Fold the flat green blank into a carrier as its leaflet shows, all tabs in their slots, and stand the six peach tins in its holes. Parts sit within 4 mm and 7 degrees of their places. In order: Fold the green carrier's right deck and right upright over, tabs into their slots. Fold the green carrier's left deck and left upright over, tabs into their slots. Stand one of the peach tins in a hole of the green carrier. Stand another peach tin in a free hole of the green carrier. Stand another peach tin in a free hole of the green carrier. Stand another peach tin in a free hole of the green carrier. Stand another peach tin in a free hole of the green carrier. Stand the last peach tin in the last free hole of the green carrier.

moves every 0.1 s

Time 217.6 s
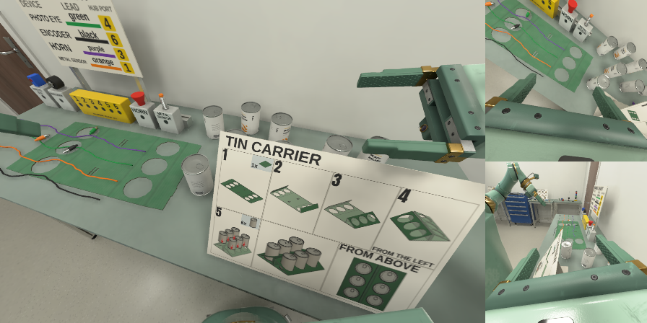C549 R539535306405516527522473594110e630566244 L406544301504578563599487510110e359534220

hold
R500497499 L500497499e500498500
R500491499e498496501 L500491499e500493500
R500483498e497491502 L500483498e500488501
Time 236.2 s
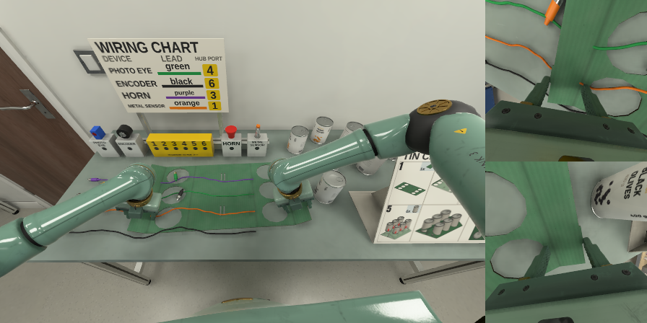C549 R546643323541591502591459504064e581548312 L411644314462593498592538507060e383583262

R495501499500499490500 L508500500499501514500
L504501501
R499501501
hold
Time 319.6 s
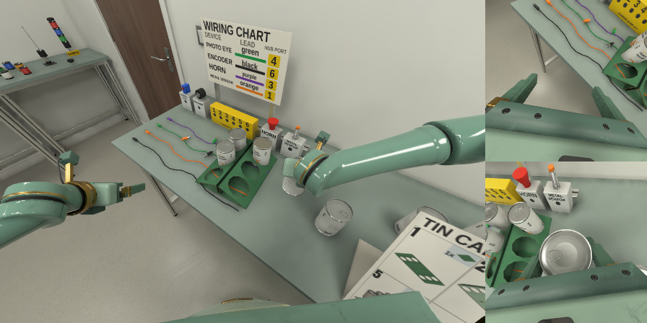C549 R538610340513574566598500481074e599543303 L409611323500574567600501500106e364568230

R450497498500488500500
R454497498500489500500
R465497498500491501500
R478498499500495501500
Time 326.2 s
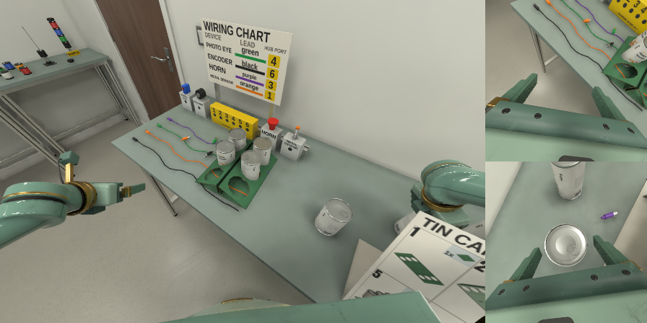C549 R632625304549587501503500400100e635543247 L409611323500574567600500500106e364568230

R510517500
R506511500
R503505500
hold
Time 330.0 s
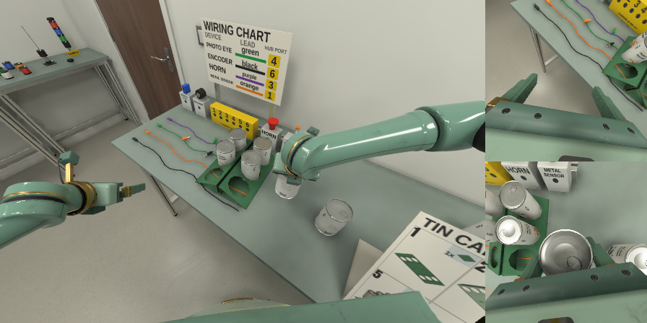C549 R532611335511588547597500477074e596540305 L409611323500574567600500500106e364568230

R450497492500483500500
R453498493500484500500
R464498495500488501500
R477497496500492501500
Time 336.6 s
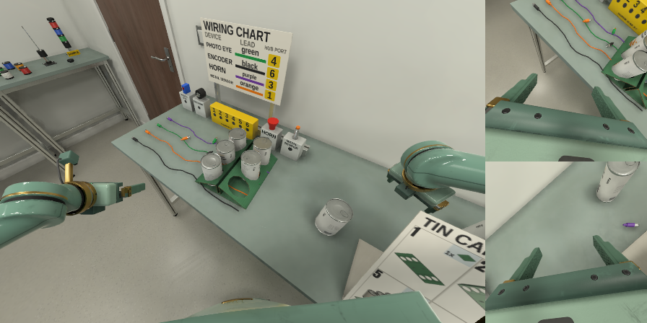C549 R620612316552584519537498407099e633542255 L409610323500574567600500500106e364568230

R550501480500512498500
R551501480501512498500
R551501479501512499500e501505468
R551501479500512499503e500506472
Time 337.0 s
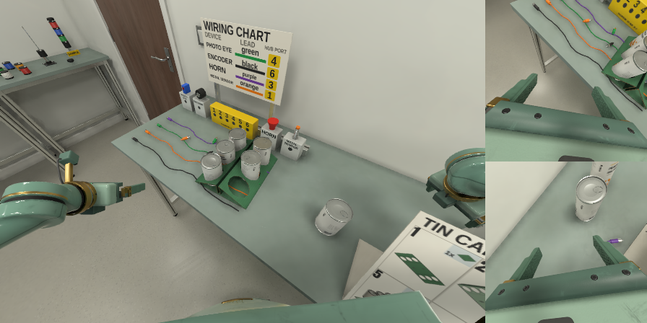C549 R643612307556583509520498402102e635543239 L409610323500574567600500500106e364568230

R550502480500512499500e499507478
R550501480501512499500
R551501480501512499500
R550501480501512499500
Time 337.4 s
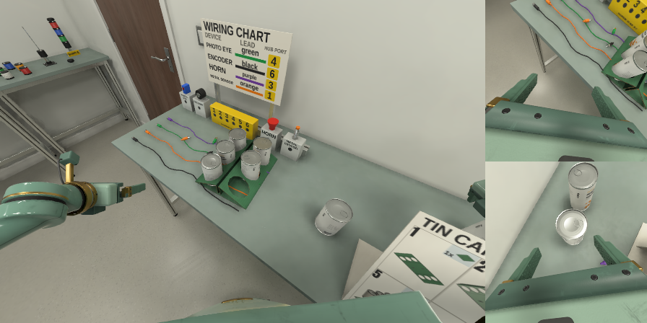C549 R665613298557582500501499400102e635546230 L409611323500574567600500500106e364568230

R550501480500512499500
R550501480500512499503e499503497
R549500481501511498500
R546500482501511498500
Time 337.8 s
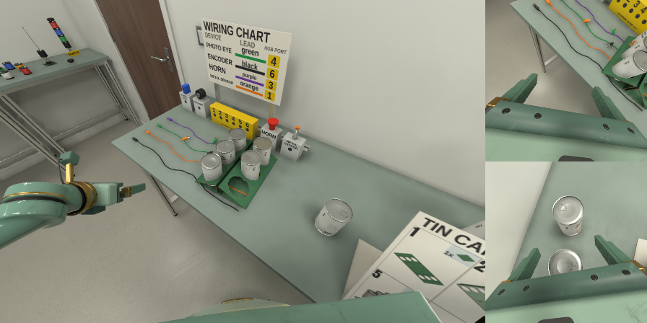C549 R687614289557581490483499401105e635546229 L409611323500574567600500500106e364568230

R536500486501509499500
R525500491500506499500
R513499496500503499500
hold
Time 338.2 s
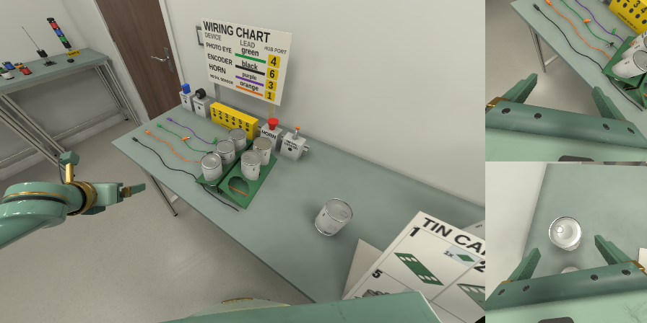C549 R696614285557581485475500403105e635545232 L409611323500574567600500500106e364568230

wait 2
R500500500
hold
R501501499500500500497
R507506498
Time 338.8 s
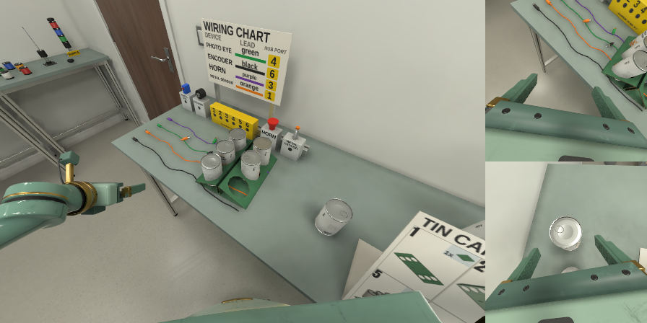C549 R697614285557581485475500403102e635545232 L409611323500574567600500500106e364568230

R513513496
R516519495
R517522494500500500496
R517522495
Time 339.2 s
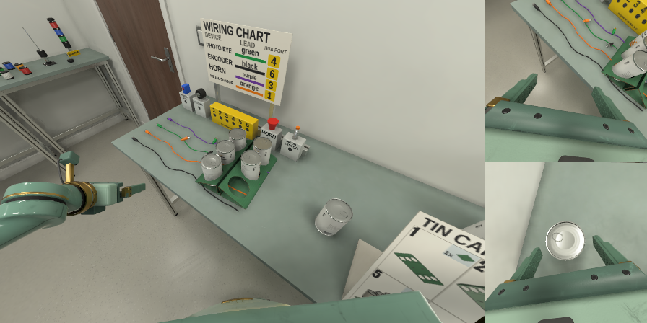C549 R703622283557581485475500403098e635545239 L409611323500574567600500500106e364568230

R515521496
R512516497
R508511497
R504505498
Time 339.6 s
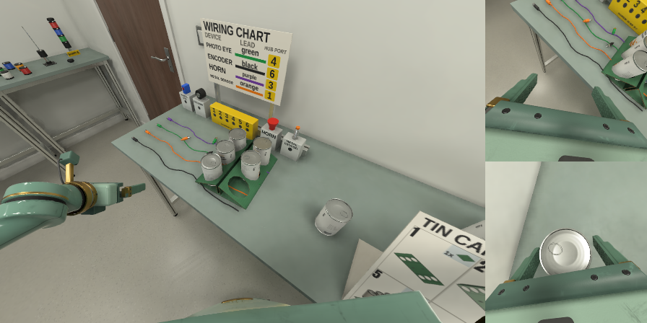C549 R709630282557581485476500403098e634545248 L409611323500574567600500500106e364568230

hold
hold
R500499500500500500492
hold
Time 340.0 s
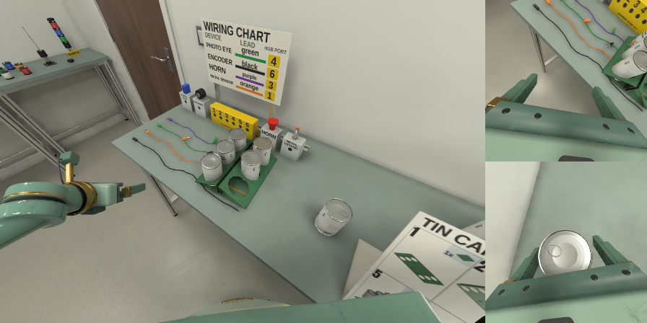C549 R709630282557581485475500403090e634545249 L409611323500574567600500500106e364568230

hold
hold
R499500500500500500460
R499500500500500500460
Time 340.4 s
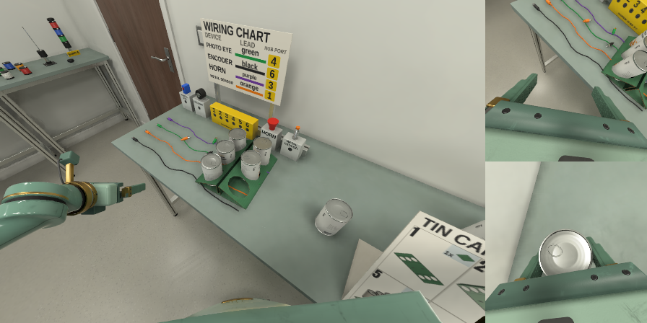C549 R709630282557581485475500403074e634545249 L409611323500574567600500500106e364568230

R500500500500500500490
R500500500500500500490
R500500500500500500490
hold
R500497500
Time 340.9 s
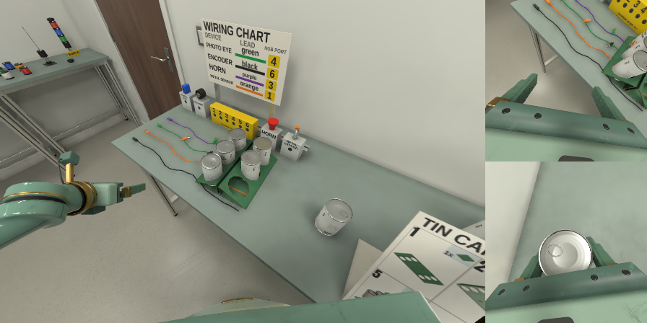C549 R709630282557581486475500403074e634545249 L409611323500574567600500500106e364568230

R500485500
R500468500e504495475
R499454500e503493471
R499445500e502494471
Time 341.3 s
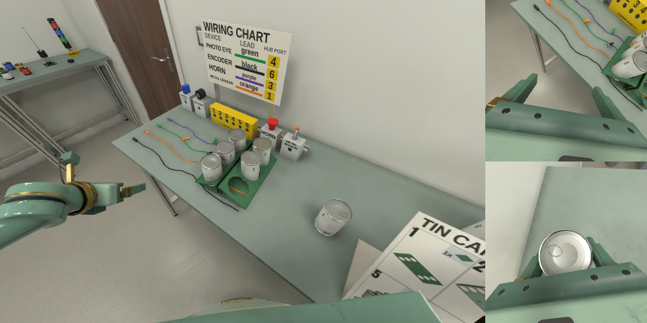C549 R709618282557581485475500403074e635544240 L409611323500574567600501500106e364569230

R498444501
R495447502500499499500
R481458508500495499500
R466469514500490500500
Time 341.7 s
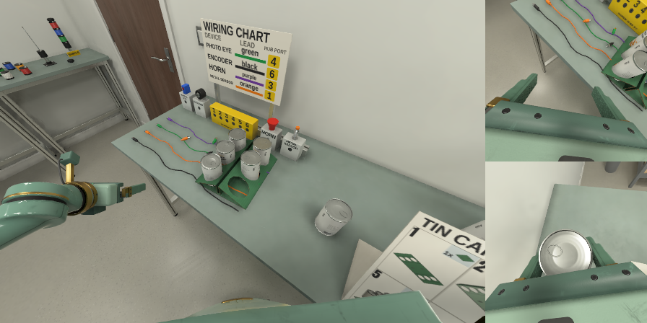C549 R705597284557581487479500402074e635542230 L409611323500574567600501500106e364569230

R456482518500487500500
R451493519500486500500
R449499520500486500500e498502488
R448500521500486501500e499504494
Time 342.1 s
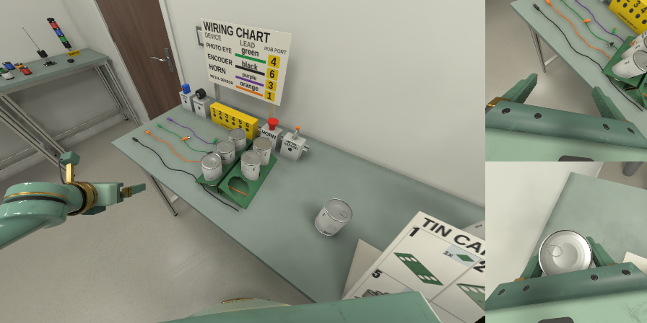C549 R684592292559580499499500400074e634541222 L409611323500574567600501500106e364569230

R448500521500486501500
R447500521500486501500
R447500520500486500500
R448499520500486500500e501500509
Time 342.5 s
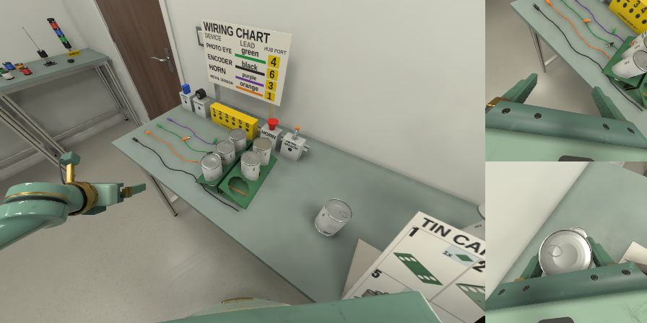C549 R662593301558580512520500402074e634541223 L409611323500574567600500500106e364569230

R447500521500485501500e502501512
R448500520500485501500e502500516
R447499520500486501500e502498522
R447500520500486501500e502500526
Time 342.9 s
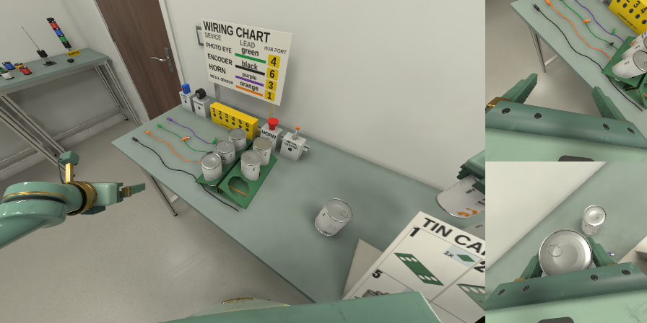C549 R640592310554581524541500409074e635540229 L409611323500574567600501500106e364568230

R447500520500486500500
R447499520500486500500
R447499519500486501500
R448499519500486501500
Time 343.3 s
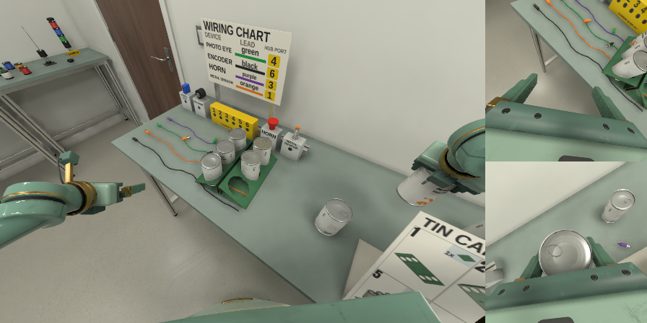C549 R617592319548581535559500419074e635540243 L409611323500574567600501500106e364568230

R447499519500485500500
R448499519500485500500
R447498519500486500500
R447499518500486500500e485497545
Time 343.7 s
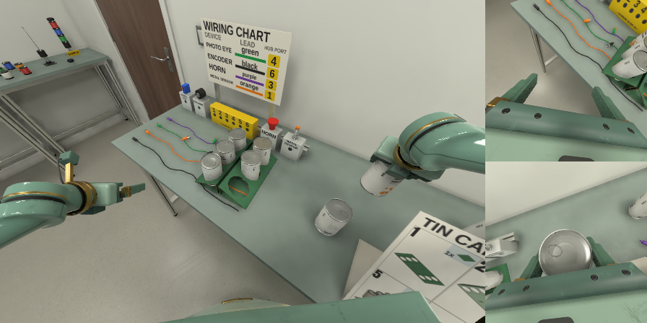C549 R593592328539581544575500434074e631541262 L409611323500574567600501500106e364568230

R448501516500486500500e483497542
R448501515500486501500
R446504511500486501500
R445505509500485500500
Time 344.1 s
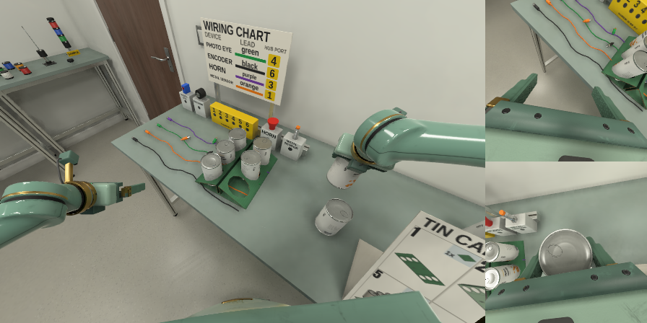C549 R570594334529581551587500451074e621541281 L409610323500574567600501500106e364568230

R446508506500486500500
R447510502500487501500
R446512498500487501500
R447513497500487500500
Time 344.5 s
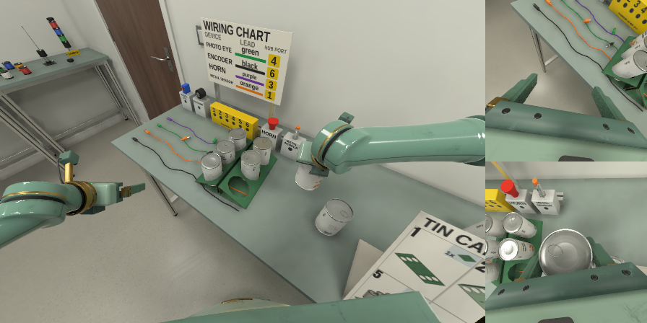C549 R546599336518581556595500470074e607544296 L409610323500574567600501500106e364568230

R448514495500487500500
R448515494500487501500
R450515494500488501500
R454513494500489500500
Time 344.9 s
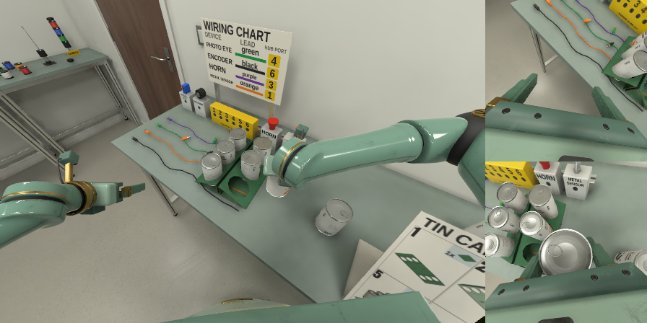C549 R523606334507581558599500489074e591550307 L409610323500574567600501500106e364568230

R465510495500491500500
R476506497500493500500
R489503498
hold
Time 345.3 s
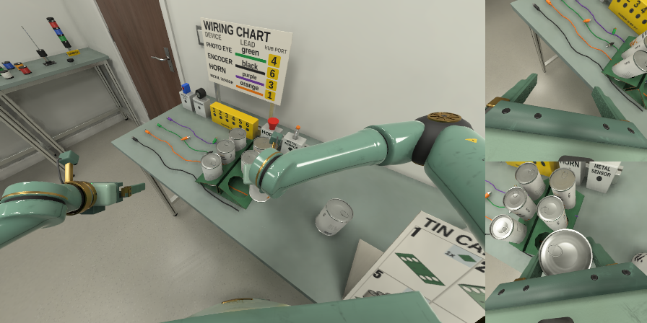C549 R512609333501581559600499499074e582553310 L409610323500574567600500500106e364568230

hold
hold
R500498500
hold
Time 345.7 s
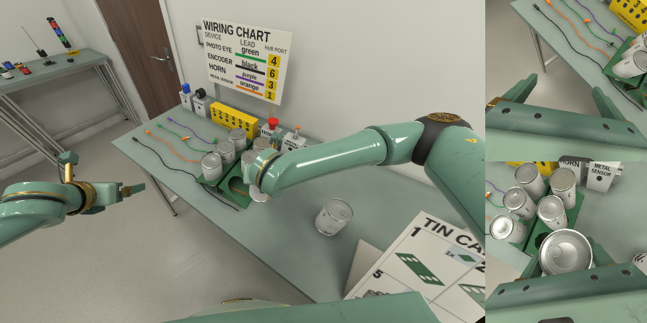C549 R512609333501581559600500499074e582553310 L409610323500574567600500500106e364568230

hold
hold
R491501506
R480503514
R470506521
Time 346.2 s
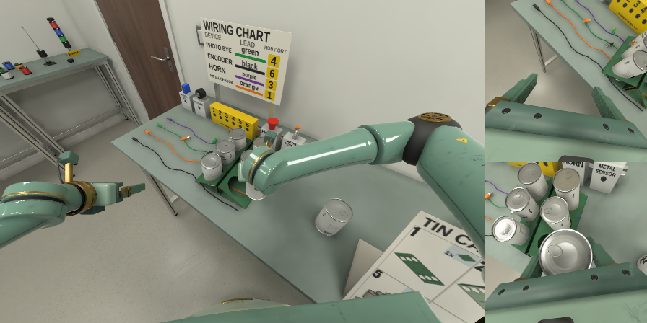C549 R507610336501581559600499499074e578554311 L409610323500574567600501500106e364568230

R467509523
R475516517
R486521508501500501500
R494522503
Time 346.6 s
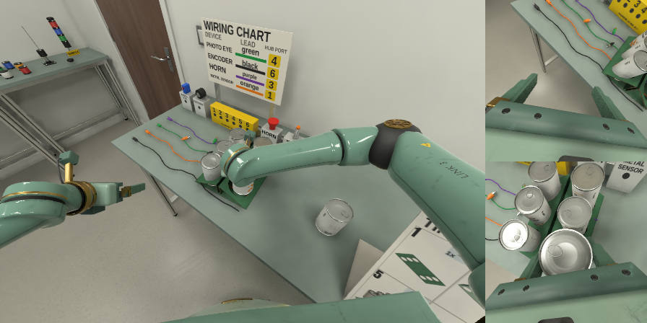C549 R497618344501581559600500498074e567559312 L409611323500574567600500500106e364568230

R497521501
R497520501
R498519499
R499523498
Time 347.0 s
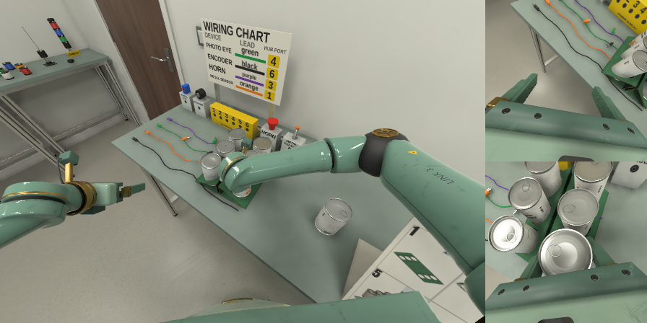C548 R496624346502580561600499499074e565563312 L409610323500574567600500500106e364568231

R500526498
R500523499
R500518499497501502519
hold
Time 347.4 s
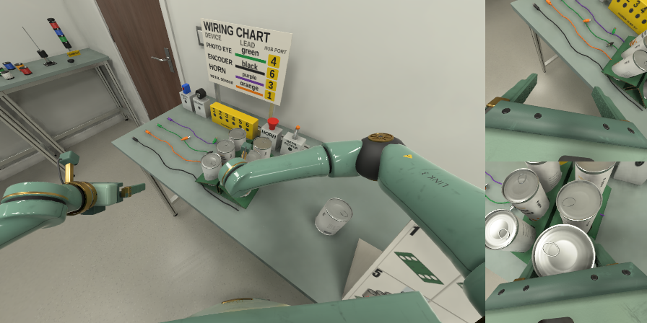C549 R496629345502581559600499499089e565566311 L409611323500574567600500500106e364568230

hold
hold
R502500500
R501488498
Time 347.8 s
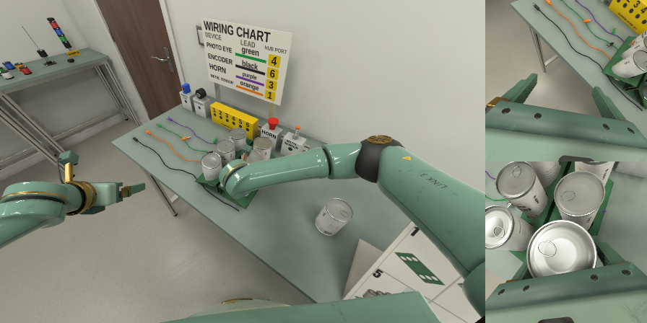C549 R496630345501581558600500498093e565566310 L409610323500574567600500500106e364568230

R501473496
R501459491
R504453486500500500505
R512459477
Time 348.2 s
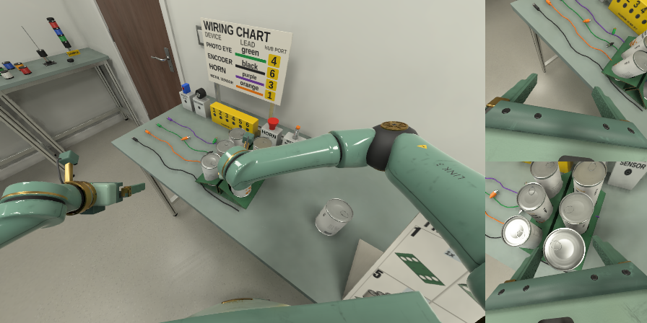C549 R496614341500581559600501498098e568558312 L409610323500574567600500500106e364568230

R519467469500500499506e515474503
R523473467e514475501
R523477468e513477500
R518483475
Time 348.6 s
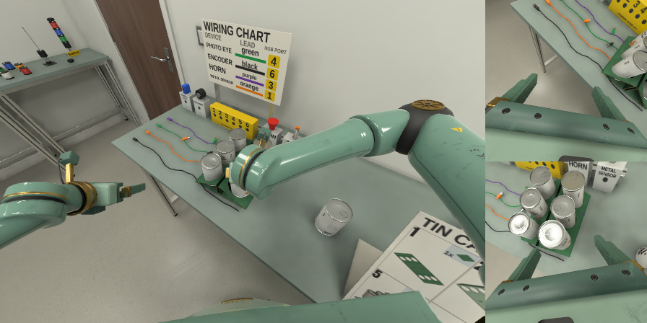C549 R505602327500581559600501499104e574548313 L409611323500574567600500500106e364568230

R512489483
R506495492
hold
hold
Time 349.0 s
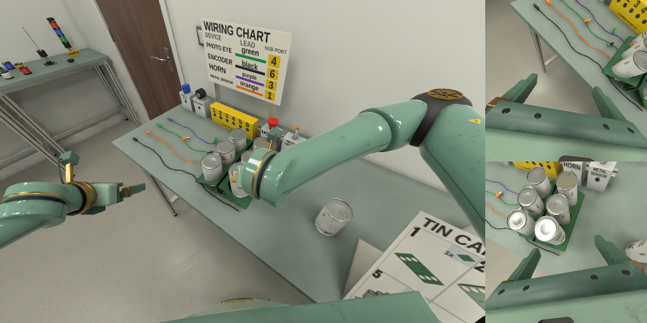C549 R508599323501581559600500498104e576545313 L409611323500574567600500500106e364568230

hold
R492507507501500500500
R483516515501500499497
R477523522502500499500
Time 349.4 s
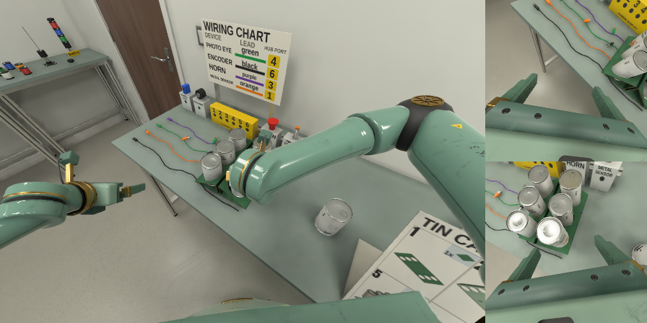C549 R503603328502580560600499498104e572548313 L409611323500574567600501500106e364568230

R474526526
R479528525502500500500
R487527523502500500496
R494526521
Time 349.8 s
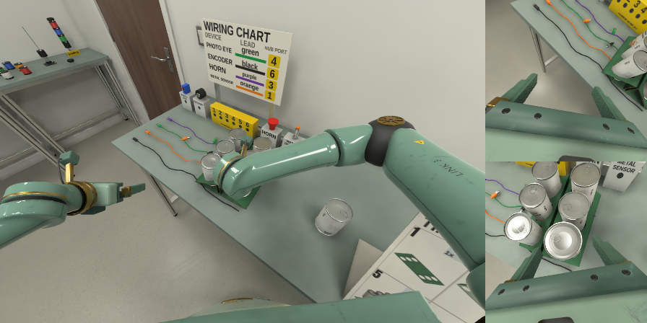C549 R495616339504579561600498497097e565557313 L409611323500574567600500500106e364568230

R499524518
R501519514
R501513510
R500507505
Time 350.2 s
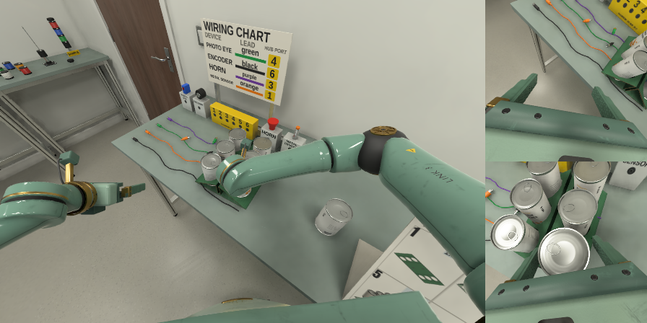C549 R496623344503579562600498498097e564562311 L409611323500574567600500500106e364568230

hold
R500500500
R500499500500499500493
hold
R500499500500500500500
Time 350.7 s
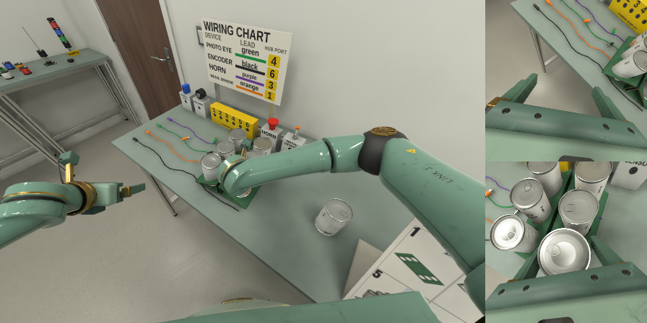C549 R495623345502579562600498499090e564562311 L409611323500574567600500500106e364568230

hold
R500500499
R500500499500500500460
R501500499500500500460
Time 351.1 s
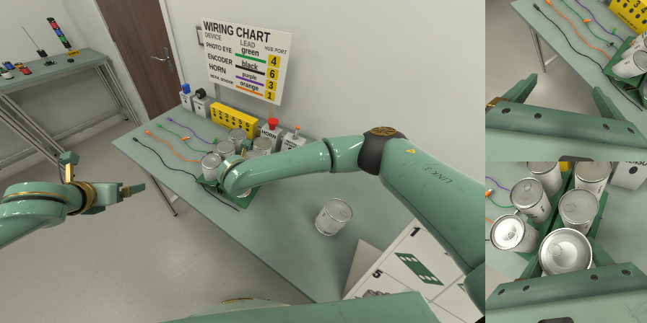C549 R495623345503579562600498498074e564562311 L409611323500574567600500500106e364568230

R501500500500500500490
R501500500500500500490
R500500500500500500490
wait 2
R499499502498500501500
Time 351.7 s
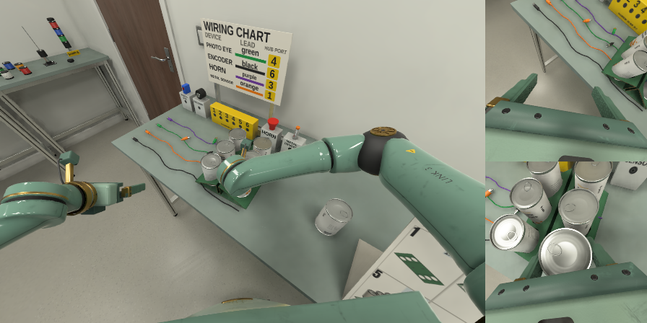C549 R495623345503579561600498498074e564562311 L409611323500574567600500500106e364568230

R497499504497500502500
R496502505498500502500
R497507503
R499509500
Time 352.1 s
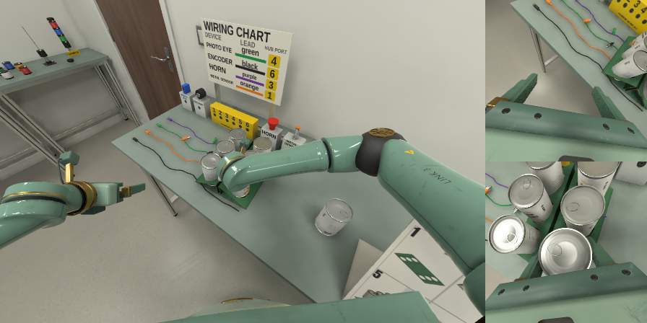C549 R494626346501581559600500498074e564563311 L409611323500574567600500500106e364568230

R501510499
R501509500500500500500
R501508500
R501504499
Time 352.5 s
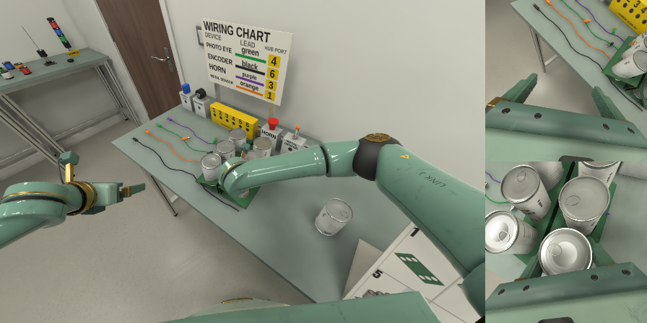C549 R494630346500581559600501498074e563565310 L409611323500574567600500500106e364568230

hold
hold
R501501499499500499519
hold
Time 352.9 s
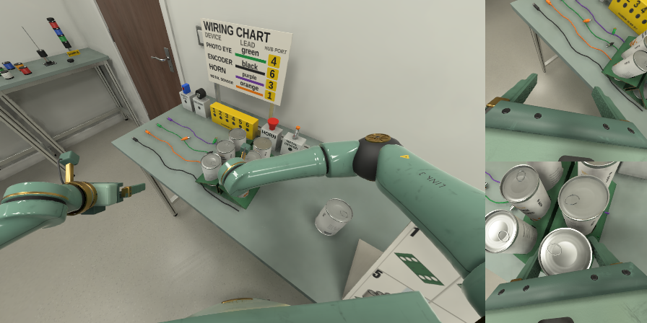C549 R494630346501581559600501498093e564566310 L409611323500574567600500500106e364568230

hold
hold
R500497499
R500485497
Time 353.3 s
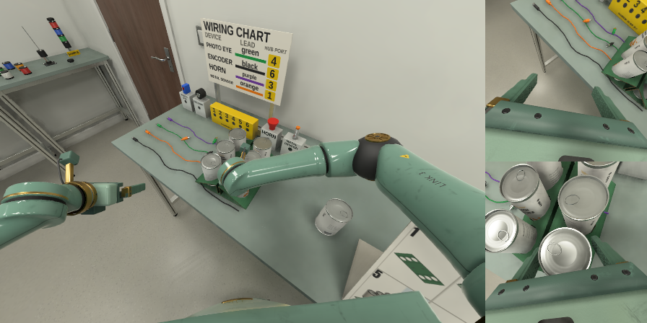C549 R494629346501581559600500498093e563565310 L409611323500574567600500500106e364568230

R500472495
R501460491
R504454487500500500506
R512459478
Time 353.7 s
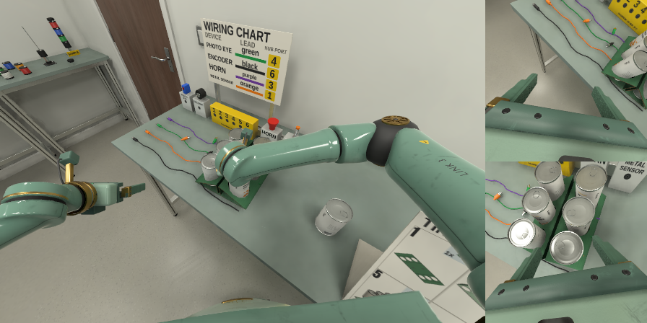C549 R495611341500581559600501499099e566557313 L409611323500574567600500500106e364568230

R520467469500501499506
R523473466
R522477468
R517483475
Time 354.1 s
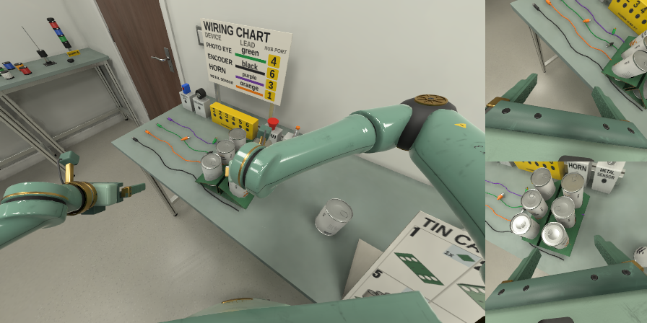C549 R504600327501581559600500498104e573547313 L409611323500574567600500500106e364568230

R511490484
R506495492
R502498497500500500503
hold
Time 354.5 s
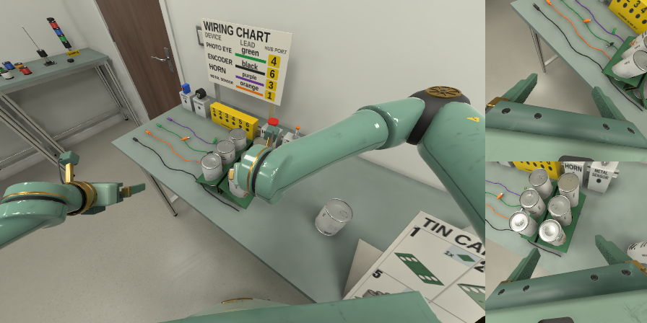C549 R507598324501581559600500498107e575544313 L409611323500574567600500500106e364568230

hold
hold
hold
hold
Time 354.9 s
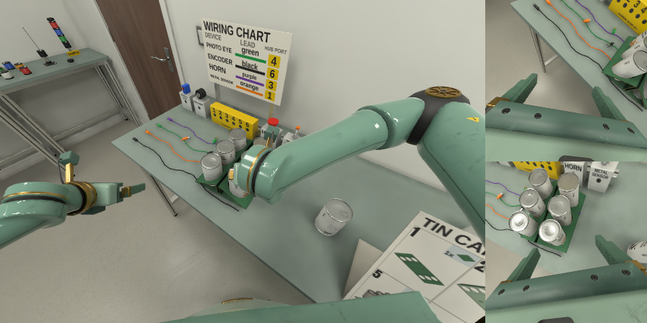C549 R507598324501581559600500498107e574544313 L409611323500574567600500500106e364568230

hold
hold
hold
hold
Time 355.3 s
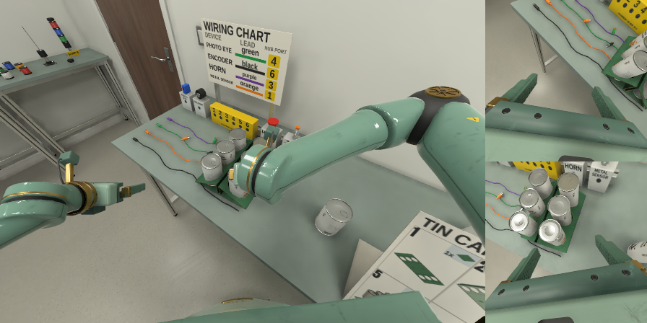C549 R507598324501581559600500498107e574544313 L409611323500574567600500500106e364568230

done
